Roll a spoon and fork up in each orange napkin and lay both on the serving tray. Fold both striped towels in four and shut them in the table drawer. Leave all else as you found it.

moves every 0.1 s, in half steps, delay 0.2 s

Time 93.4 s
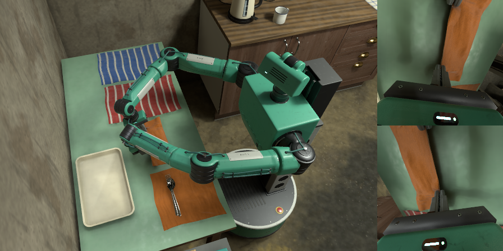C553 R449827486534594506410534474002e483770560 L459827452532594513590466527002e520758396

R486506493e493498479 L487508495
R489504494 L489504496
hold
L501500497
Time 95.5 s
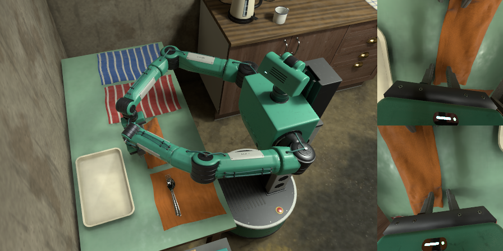C553 R445826484517599501405517472033e484767564 L454826450515599508595484528033e522751393

R517472504497500508507 L519474503497500508507
R525480507499500507500 L526482508498500505500
R535490511499500507509e511490526 L534488509498500505509e510476487
R542494512499500507500 L544494511499500507500e512472484
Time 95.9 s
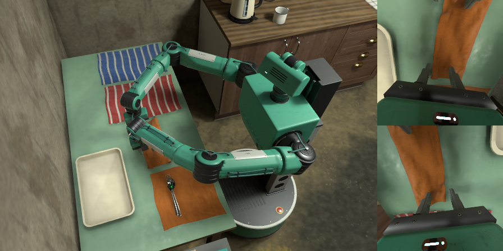C553 R448819485510599499405510472047e486765568 L457819451508599506595490528047e524746390

R548496514497500508509 L550496513500500509510
R550498513497500508500 L550498513499500507500
R548498514499500507507 L548498514497500508506
R544498511498500505500 L545498513
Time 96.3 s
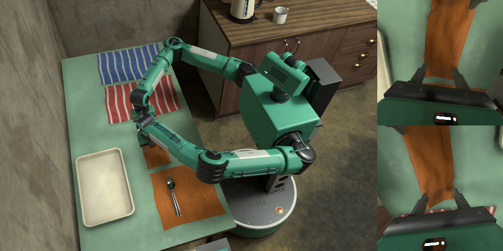C553 R456819488505600498404504472065e489764576 L466819454503600505596496528066e527739385

R534498509 L534498509500500504500e507482497
R519498505499500503500 L519498505e503490501
Le499500503
hold
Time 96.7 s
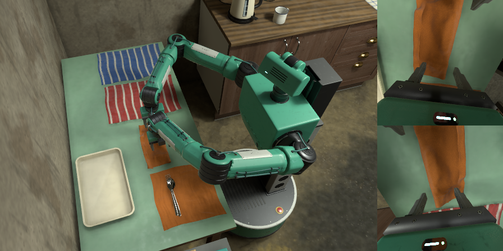C553 R464819490501600496404500472072e492764581 L474819456499600503596500528072e529735384

hold
R501508497 L502508499
R501520497500500500503 L502520499500500500503
R500530496 L500530500
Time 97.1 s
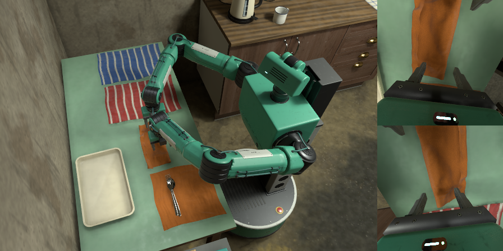C553 R464819490501600496404500472072e492764581 L474819456499600504596500528072e529736384

R500532496 L498534501
R502534495e495512493 L500536500
R502534495e496510491 L500534500498500501504
R502530495 L500530500
